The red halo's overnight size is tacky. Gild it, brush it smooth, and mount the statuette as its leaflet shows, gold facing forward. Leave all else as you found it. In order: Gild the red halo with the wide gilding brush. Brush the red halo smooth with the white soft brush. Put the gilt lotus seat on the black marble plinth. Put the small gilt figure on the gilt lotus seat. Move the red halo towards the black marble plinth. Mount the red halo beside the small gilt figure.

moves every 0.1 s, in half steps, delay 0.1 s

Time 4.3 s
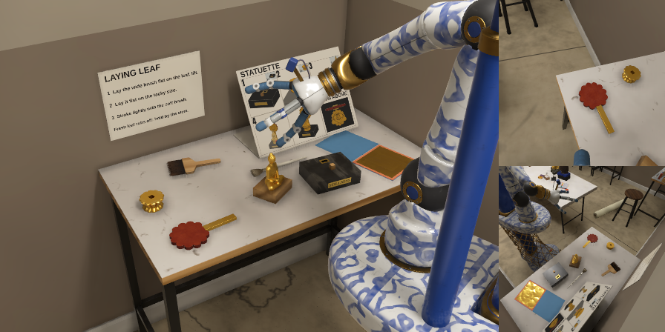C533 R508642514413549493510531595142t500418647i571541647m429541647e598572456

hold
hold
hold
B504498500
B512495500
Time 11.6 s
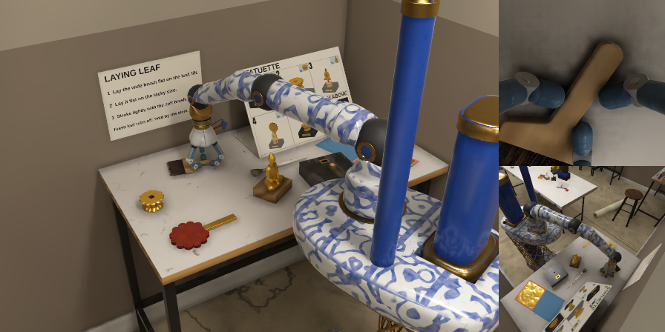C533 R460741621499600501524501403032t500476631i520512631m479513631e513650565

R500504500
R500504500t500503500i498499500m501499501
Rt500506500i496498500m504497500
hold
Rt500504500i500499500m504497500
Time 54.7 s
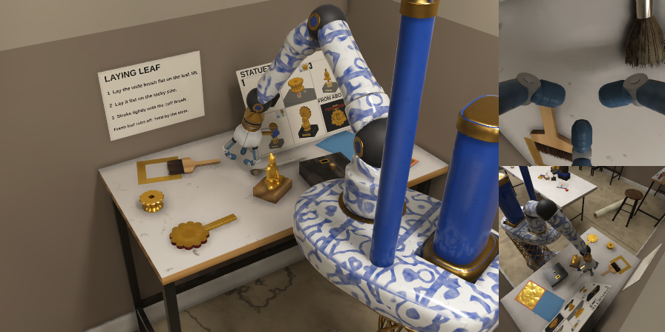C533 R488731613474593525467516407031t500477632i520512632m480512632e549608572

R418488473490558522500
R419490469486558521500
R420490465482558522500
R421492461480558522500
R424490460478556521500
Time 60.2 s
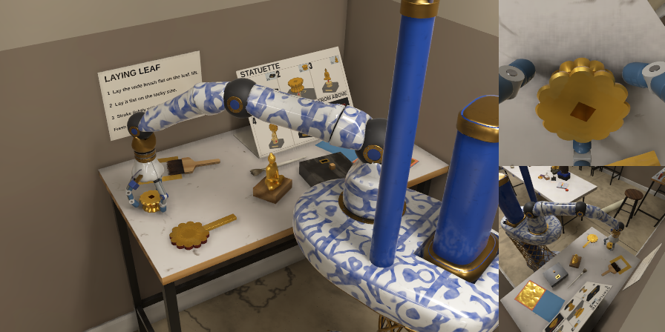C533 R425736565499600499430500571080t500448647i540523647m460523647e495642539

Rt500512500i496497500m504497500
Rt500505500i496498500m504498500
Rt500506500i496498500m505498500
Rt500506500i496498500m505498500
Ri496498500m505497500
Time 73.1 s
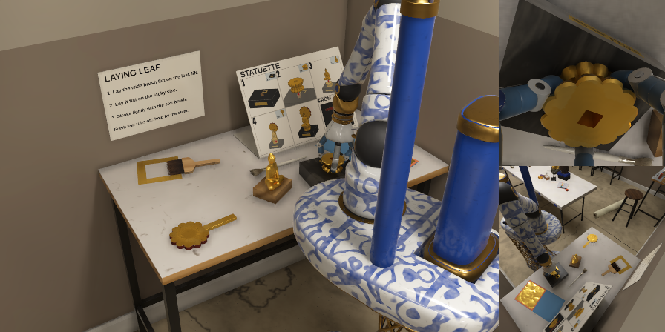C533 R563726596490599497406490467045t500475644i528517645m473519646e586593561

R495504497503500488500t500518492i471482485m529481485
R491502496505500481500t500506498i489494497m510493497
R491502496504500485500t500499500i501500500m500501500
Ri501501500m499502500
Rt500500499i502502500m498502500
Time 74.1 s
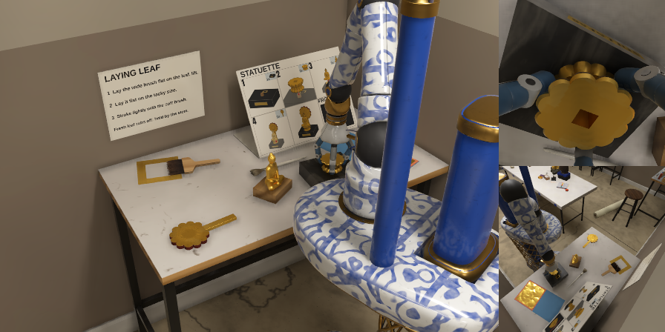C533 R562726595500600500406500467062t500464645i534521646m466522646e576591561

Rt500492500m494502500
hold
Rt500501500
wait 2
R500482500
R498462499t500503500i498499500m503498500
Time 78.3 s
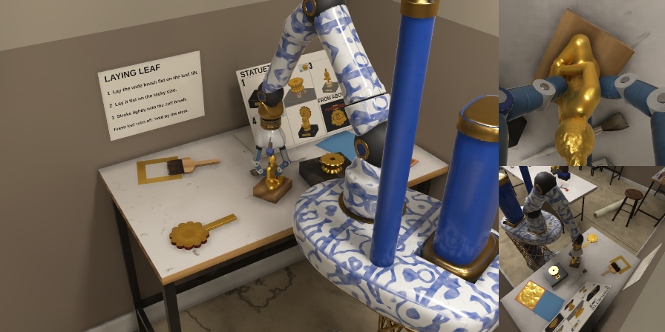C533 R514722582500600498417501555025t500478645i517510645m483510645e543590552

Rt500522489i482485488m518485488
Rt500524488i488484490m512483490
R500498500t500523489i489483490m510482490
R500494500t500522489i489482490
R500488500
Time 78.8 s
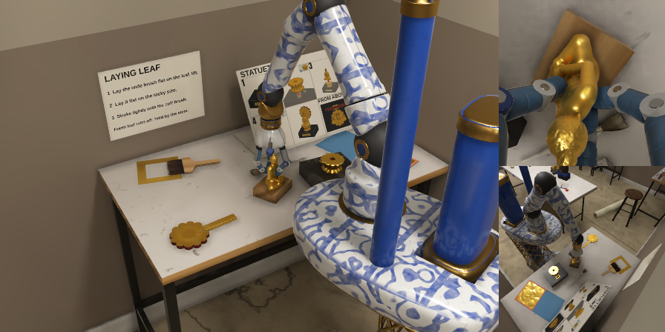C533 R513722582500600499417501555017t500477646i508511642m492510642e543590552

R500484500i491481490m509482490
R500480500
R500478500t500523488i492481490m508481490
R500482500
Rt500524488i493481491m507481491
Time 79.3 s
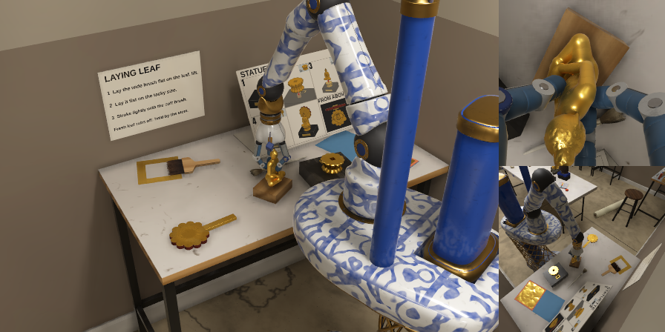C533 R513717582500600499417501555017t500476646i509509643m492509643e545588550

hold
Ri494481491m506481491
R502498501
R502490501t500525487i495481492m505481492
R500480500
R510460503500504500500i496481493m504481493
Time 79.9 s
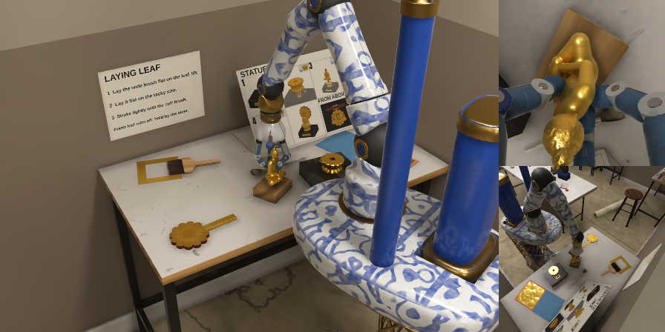C533 R514716582500600498417501555017t500476646i509509643m491508643e546587549

R525438508498512499500
R540422514499518498500i497480493m503481493
R551416519499522498500
R563422520497526497500
R574434525497528497500
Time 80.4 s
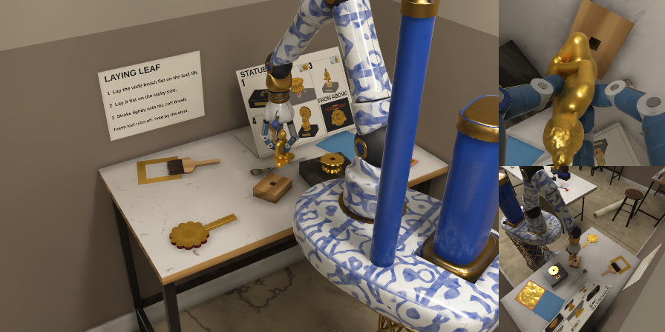C533 R521700585500600498424502565017t500475646i509508643m491507643e554580540

R583454530497528497500
R593478532497528495500
R597502533497528495500
R595522533497526497500
R588538529499526498500
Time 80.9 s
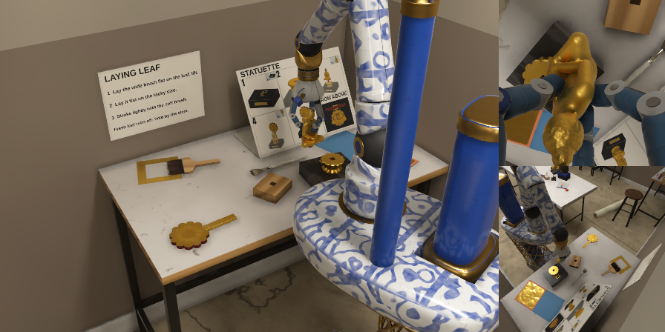C533 R543690592502600495443505582017t500475646i509508643m491507643e563576536

R578550524499524496500t500527486
R557548519499518496500
R529538509
R508524502
R501510498
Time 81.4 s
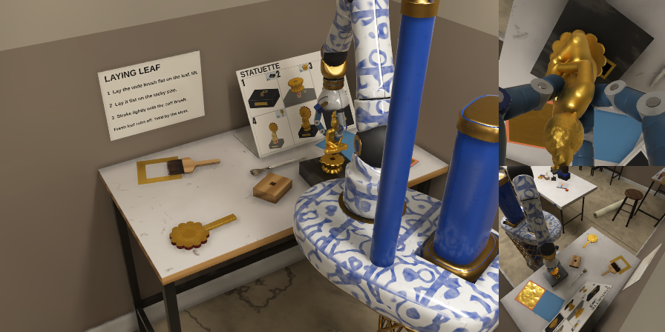C533 R560702598503600493458508590017t500475646i509508643m491507643e565581546

hold
hold
hold
R498502499501502502500
R496506501501502504500
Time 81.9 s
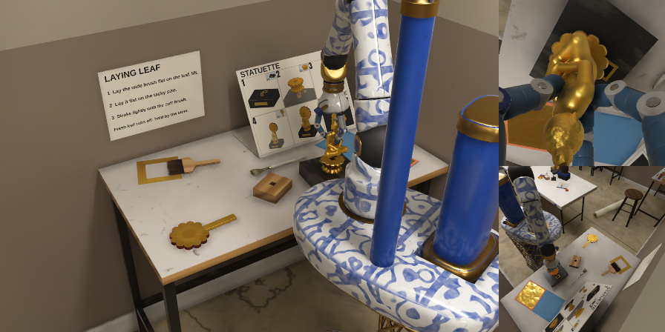C533 R560703598503600493458507590017t500475646i509508643m491507643e565581547

R498508501501502504500
R500510500
R501510498
R498510499t500528485i498482493m502482493
R498514499
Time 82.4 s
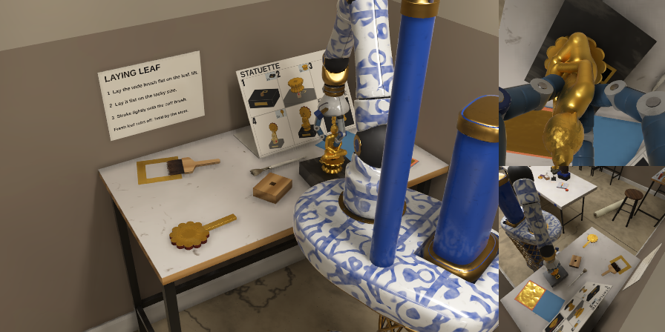C533 R560706598500600494459506591017t500475646i509508643m491507643e566582548

R500516500
R500516500
R500514500
R500508500
hold
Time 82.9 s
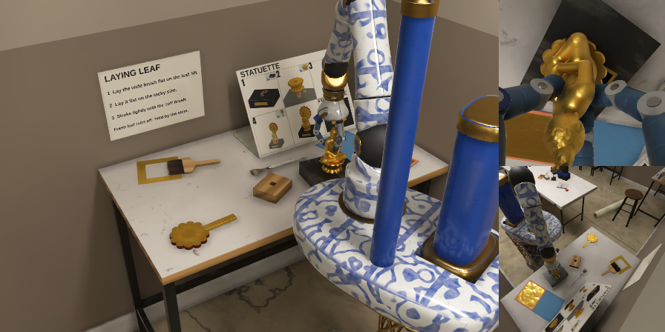C533 R560709598500600494459506591017t500475646i509508643m491507643e565584551

R500506500
hold
Rt500522490i496489496m504489496
Rt500508497i499496499m501496499
Rt500499500i501500500m499500500
Rt500498500i502500500
Rt500498500i502500500m498501500
Rt500499500i502501500m497501500
Rt500495500i508504501m492504501
Rt500489500i518508502m483508502
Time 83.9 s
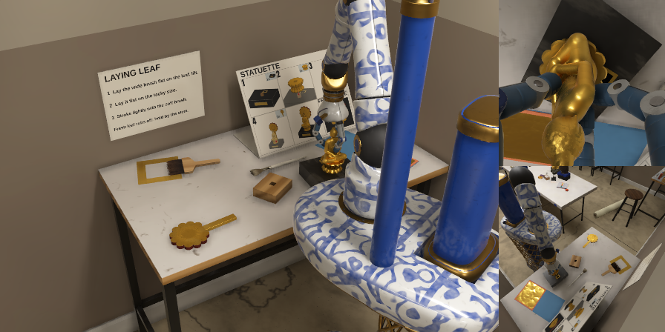C533 R560710598500600494459506591022t500472646i511510643m489509643e565584551

Rt500491500i517507503m484507503
Rt500496500m488505502
Rt500501500
Rt500502500m497502501
Rt500500501i503501500m497502500
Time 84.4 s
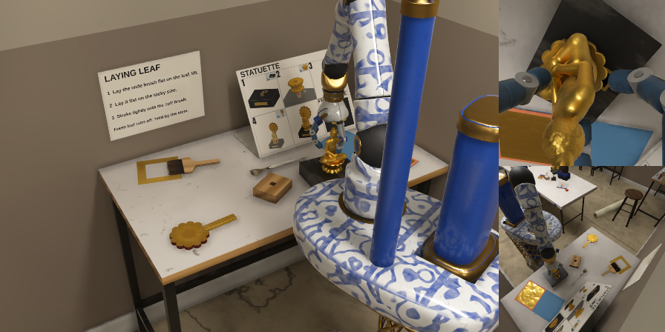C533 R560710598500600494459506591053t500463646i529517646m471517646e565584551

R500498500t500499500m497501500
R500496500m498501500
R500496500
hold
hold
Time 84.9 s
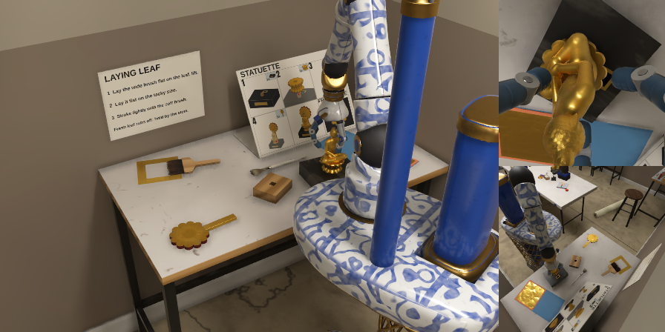C533 R560709598500600494459506591058t500463647i532518646m468518646e565584551

R500478500
R500456500
R500436500
R500426500t500503500i498499500m502499500
R500420500504500501500t500505500i496498500m504498500
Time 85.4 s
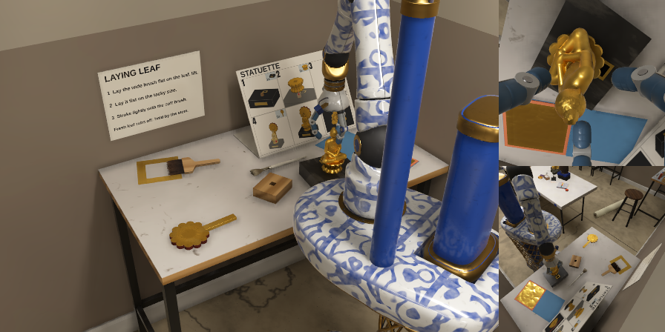C533 R560699598500600494459505591058t500463646i532518646m468518646e566581545

R500414500510500501500
R501408498528500503500t500501500i499500500m501499500
R501402496546500506500t500506498i492496498m507495498
R502400492558500509500t500502500i499499500m501499500
R502400492562500508500t500506499i493496498m507496498
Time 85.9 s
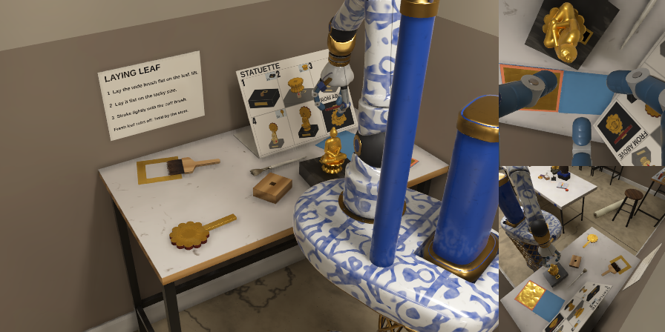C533 R560675598497598520459481589044t500470646i526515646m474515645e569572522

R502402494564500508500t500512496i486492494m515492494
R499404496562500508500t500498501i502501501m498501501e514516359
R501416496554500508500
R501434498542500505500
R500462500524500502500
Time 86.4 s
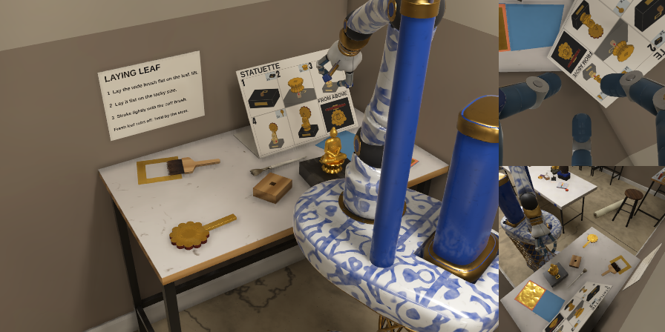C533 R560651598491574567462435566042t500470646i525514646m475514646e575573484

hold
hold
R500500500
hold
Re514500502
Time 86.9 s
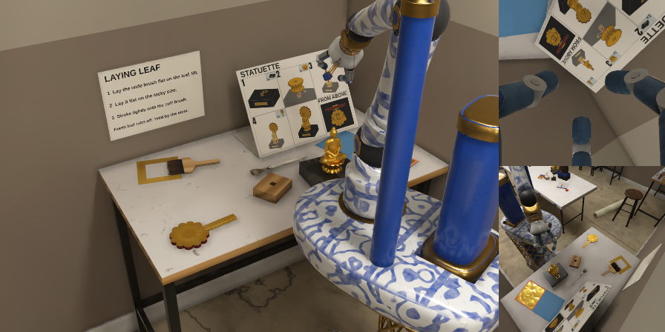C533 R560647598491569572462431562046t500469647i527515646m473515646e575575478

Re526500505
Re530502504
Re530502506
hold
hold
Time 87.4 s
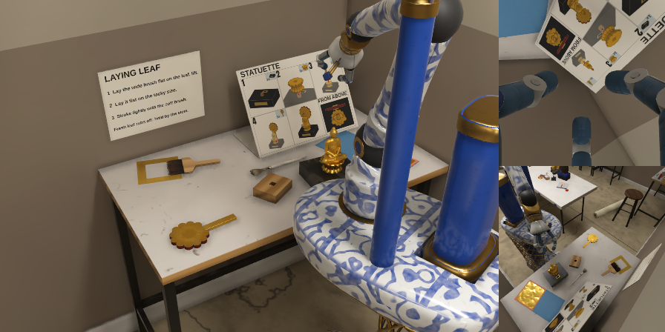C533 R560647598490569571462431562046t500469647i527515646m473515646e581575479

hold
hold
B499502500
B496505500
R498500499 B493510500
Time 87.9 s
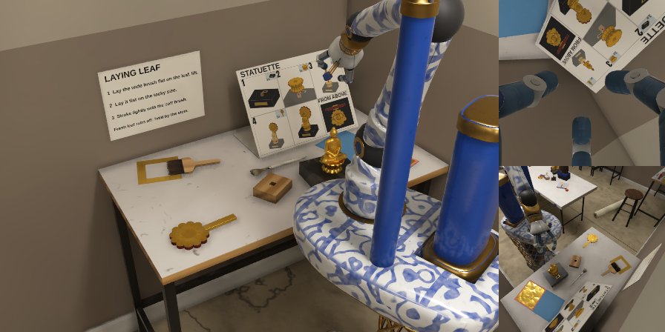C533 R560648597491569571463431562046t500469647i527515646m473515646e581575479

B489516500
B486521500
B483525500
B480529500
B478532500
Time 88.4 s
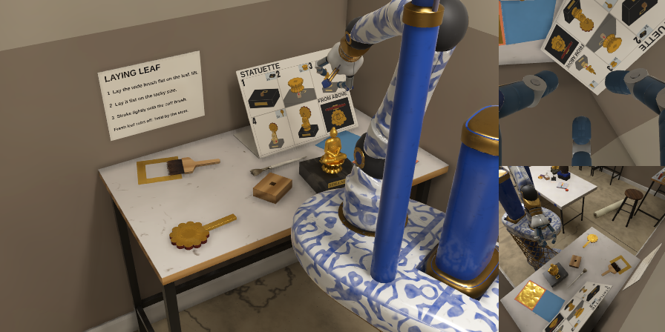C533 R558648585491569571463431562046t500469647i527515646m473515646e580575468

B476534500
B475536500
B474536500
B474537499
B475536499
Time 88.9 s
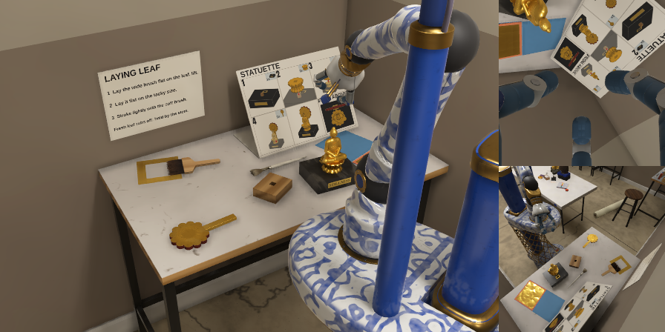C533 R555648563491569571462431562046t500469647i527515646m473515646e576575446

B476535500
B477533500
B479530500
B482526500
B485521500
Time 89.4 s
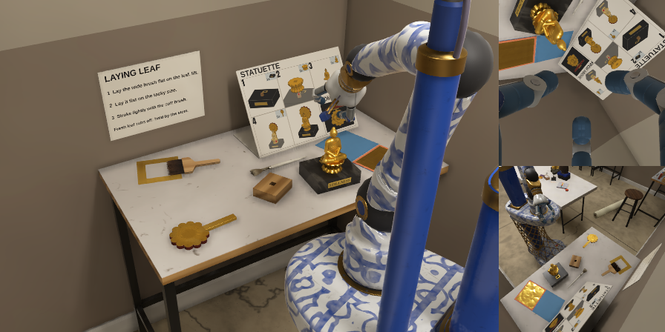C533 R551647542491569572463431562046t500469647i527515646m473515646e573575425

B488517500
B492512500
B495507500
hold
hold
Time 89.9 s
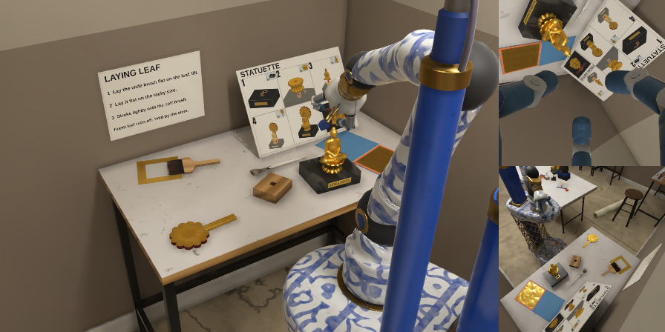C533 R550648534491569572463431562046t500469647i527515646m473515646e572575415

hold
hold
hold
hold
R481518516494500499500
R463538532488498497500
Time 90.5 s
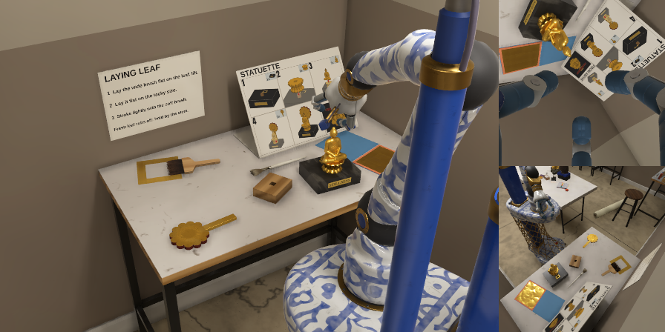C533 R550648534491569571463431562046t500469647i527515646m473515646e572575415

R444556548484496498500
R437562552482496497500
R433568553480496497500
R429570550478496496500
R427572543478496496500
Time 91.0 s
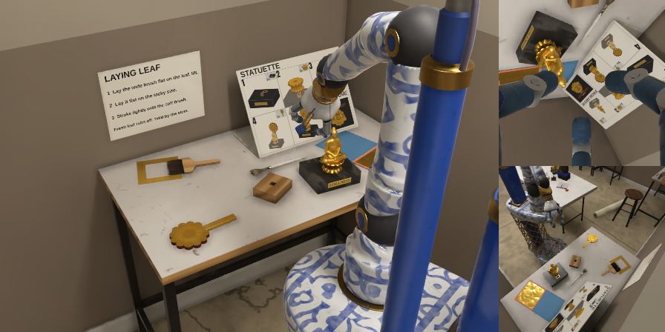C533 R537662545491579560459442570046t500469647i527515646m473515646e562570441

R423572536480496497500
R421574527480496497500
R420574521480496497500
R422574515480496497500
R419576510480496497500
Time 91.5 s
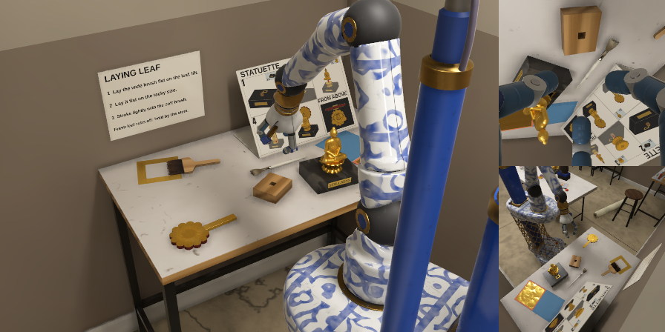C533 R517681554493590543455459579046t500469647i527515646m473515646e551576469

R418576504480496497500
R418576497480496497500
R420574490480496497500
R422572484480496497500
R422572476480496497500
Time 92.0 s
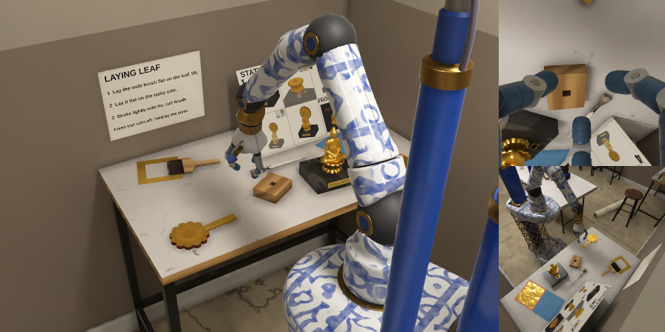C533 R495702554496597525451476584046t500469647i527515646m473515646e537589489

R423570470480498497500
R423570462480496499500
R426566460480496499500
R437556465482498497500
R448546470486498498500
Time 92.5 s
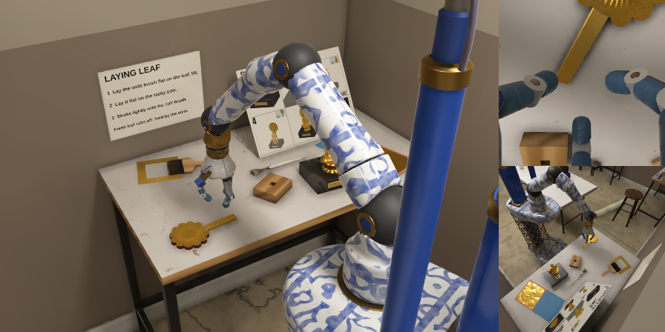C533 R475720545498600506448494585046t500469647i527515646m473515646e523607499

R472526482
hold
R500500500500500500500
hold
R500500500
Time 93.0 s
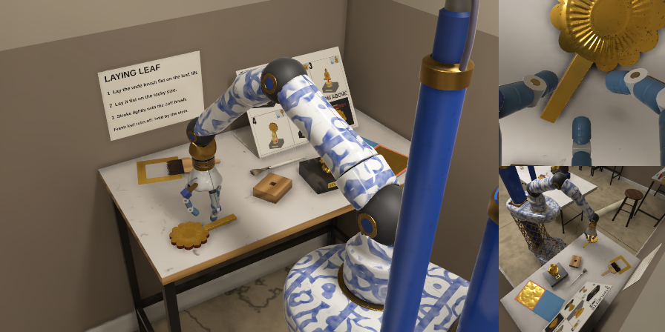C533 R468727541500600500447500585046t500469647i527515646m473515646e518614501

hold
hold
hold
R500498498
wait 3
R513512507
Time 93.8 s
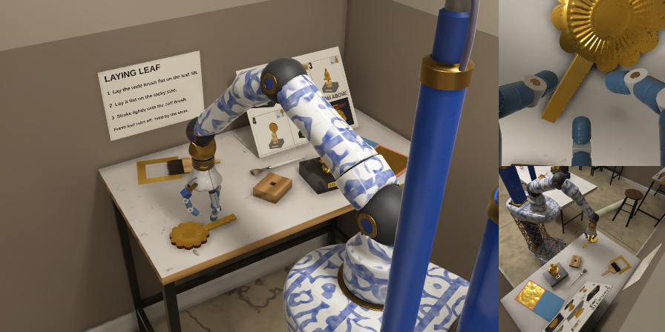C533 R468727540500600500447500585046t500469647i527515646m473515646e518614501

R524524512
R531534516500498500500
R529536516502498500500
R520534511
R509530506t500503500i498499500m502499500
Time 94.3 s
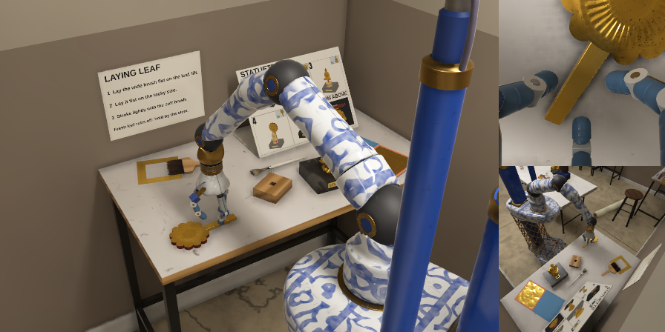C533 R473733543500600500447500585046t500469647i527515646m473515646e520617504

R501522502t500503499i497498499m503499499
R500516500t500510497i488493496m512493496
R500508500t500503500i497499500m503499500
Rt500508498i492495497m508495497
Rt500512496i487492494m513493494
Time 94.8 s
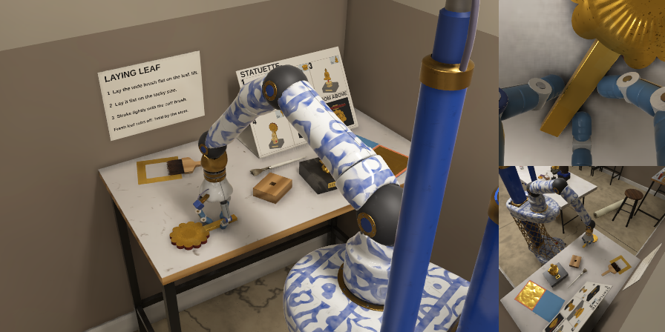C533 R475738544500600500447500585031t500475645i520511644m480511644e519620505

Rt500498502i503502502m497502502
Rt500495502i504502503
Ri503500504
hold
Ri498498501
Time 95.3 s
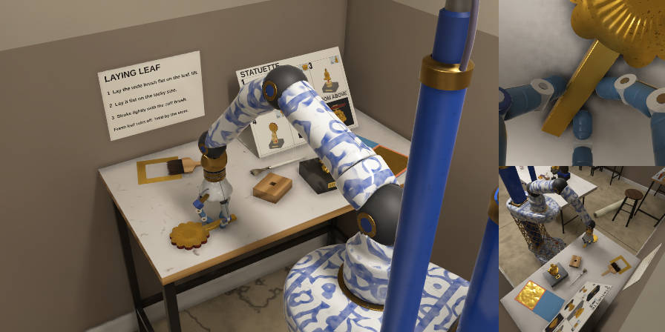C533 R474738544500600500447500585030t500475646i518511646m480512646e519620505

Ri497497501
Ri497497500
Ri496497500
Ri496497500
Ri496497500
Ri496497500
Ri496497500
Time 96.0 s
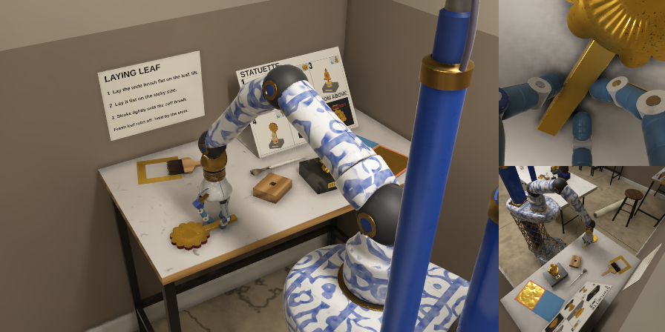C533 R474738544499600500447499585029t500473646i513508647m478513646e519620505

Ri496497500
Ri496497500
Ri495497500
Ri495497500
Ri495496500
Ri495496500
Ri498498499m501499500
Rt500510497i489493493m511493496
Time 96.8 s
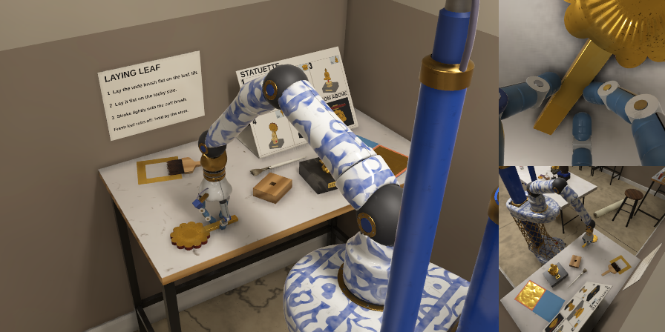C533 R474738544499600500447499585027t500471647i508505648m477513647e519619505

Rt500518493i480488485m521488490
Rt500523490i476484480m525486485
Ri481484482m517490489
Rt500521491
hold
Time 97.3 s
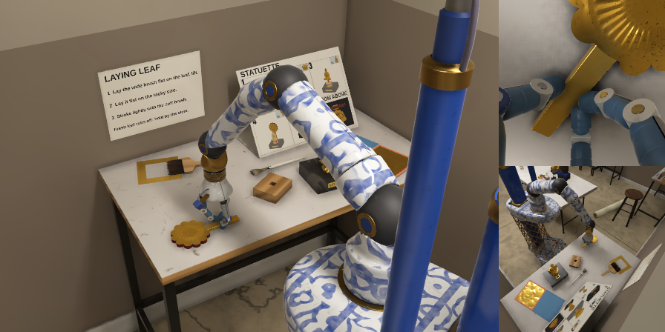C533 R474738544500600500447500585012t500476645i500506643m489505642e519620505

hold
R500498502
R500494502
R500486500
R500478500
R500474500
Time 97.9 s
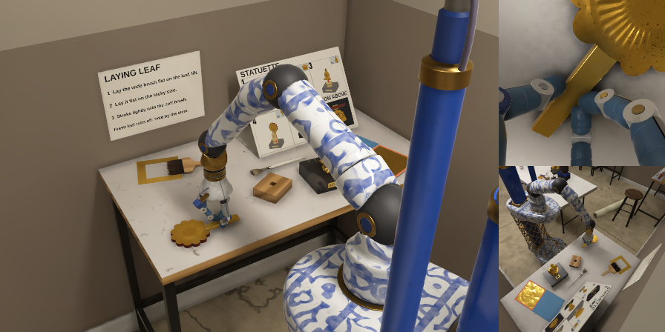C533 R474737544500600500447500585012t500476646i500506643m489506642e519619505

R500474500
R500482500
Ri482483483
Rm516491490
hold
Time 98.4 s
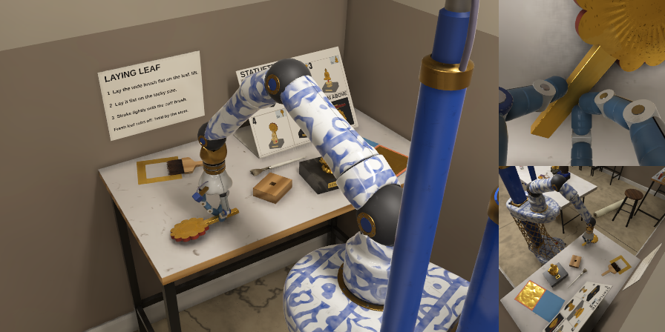C533 R474732544500600500447499585012t500478645i499506644m489506642e520616504

R502498499
R504486501e514492503
R512470503500502500500e519478499
R543460509503508503500e535458493
R581458515505514503500
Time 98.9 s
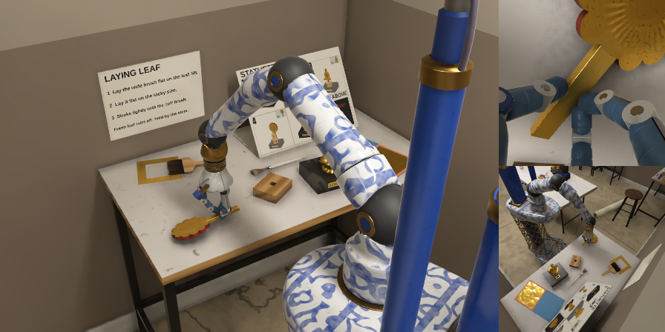C533 R475729544500600500447499585012t500478645i499507644m489506643e522614504

R603460518505516505500
R607464519505516505500t500517492
R610472520507516506500
R612480521507518504500
R612488521505518503500
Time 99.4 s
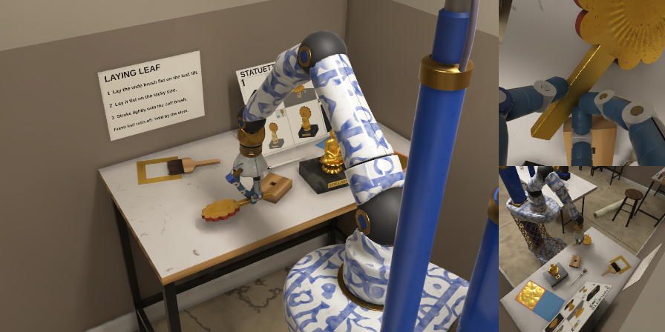C533 R500720549495600507459492591012t500479645i499507644m489507643e539599500

R610494520505518505500
R612502521507516506500
R612508523507516504500
R610516522507518504500
R609522520507518504500
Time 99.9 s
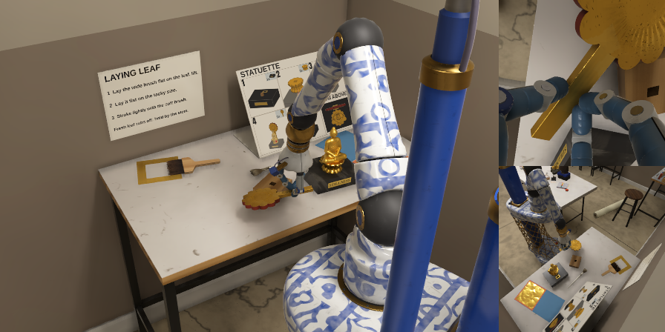C533 R530719555492599514475484595012t500479645i499507644m489507643e555594500

R609532520507516506500
R603538518507516506500
R591538517505516503500
R569530512505512503500i482482481
R540516506
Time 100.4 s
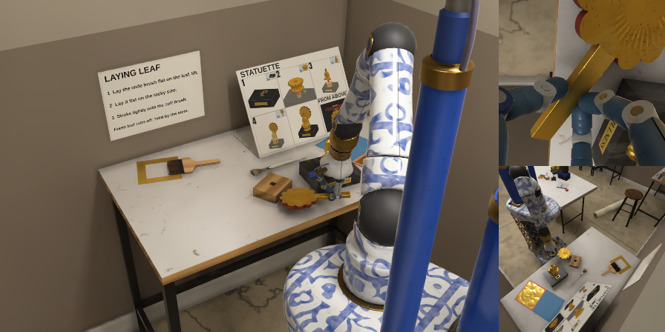C533 R557728560491597521490478597012t500479645i499507644m489507643e572599504

R514504502502502501500
R500500500
hold
hold
hold
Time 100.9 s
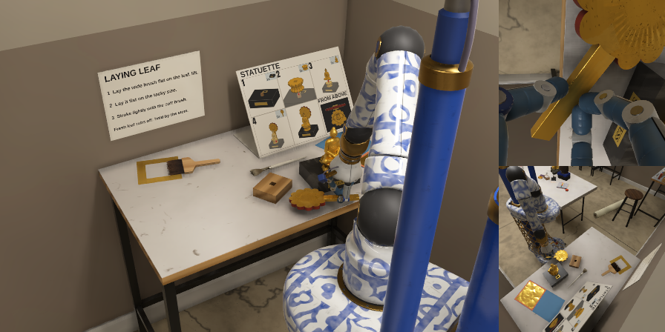C533 R562730561490597523493477597012t500479645i499507644m489507643e576600504

R505506489506500501500
R510514478510500502500
R516520469514502503500
R517524467515502506500
R513522472511500505500
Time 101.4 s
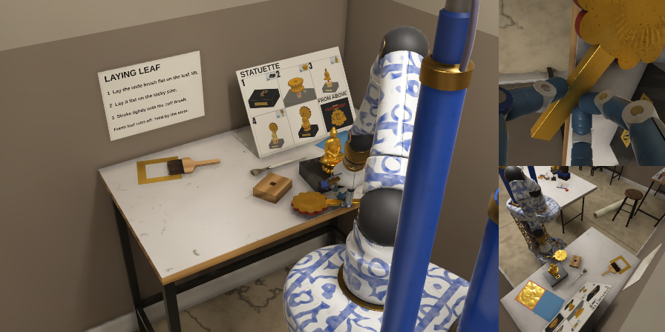C533 R564732558489595529494471595012t500479645i499507644m489507643e578600504

R509520482508500502500
R504514493i481482480
R501510496t500513495i485487486m512493493
R500506500t500504499i495495496m504498498
R500502500t500499500i501500500m500501500
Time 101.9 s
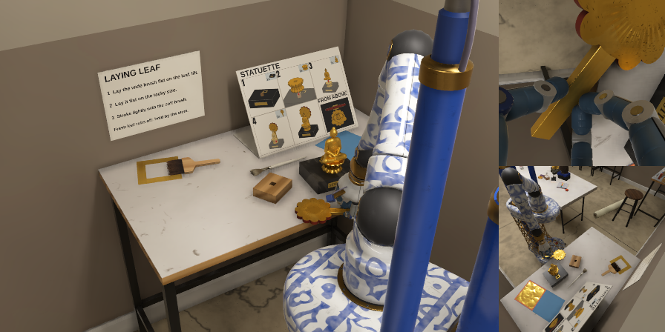C533 R566737554488593535495465593012t500479645i499507644m488507643e582603505

Rt500499500i501501500m499501500
Rt500498500i502501500m499501500
Rt500497500m499501500
Rt500494500i507502500m495503500
Rt500491501i516506501m491505502
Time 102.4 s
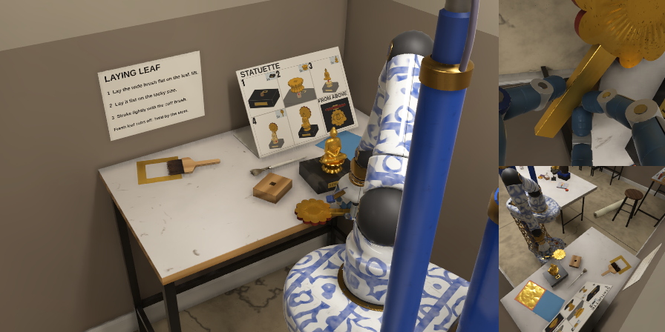C533 R566737554488593535495465593017t500476645i501508645m486508643e582603505

Rt500493501i524508502m490505503
Rt500497501i521507502m493504503
Rt500501500i512503501m496503501
Rt500503500
Rt500502500m498501500
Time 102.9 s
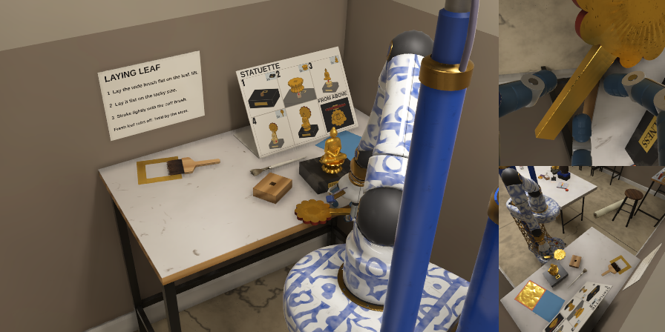C533 R566737554488593535495465593044t500468646i525516646m476514646e582603505

hold
hold
R502494500490502498500
R501488502481506495500
R501482504471510491500
R503478503468512490500
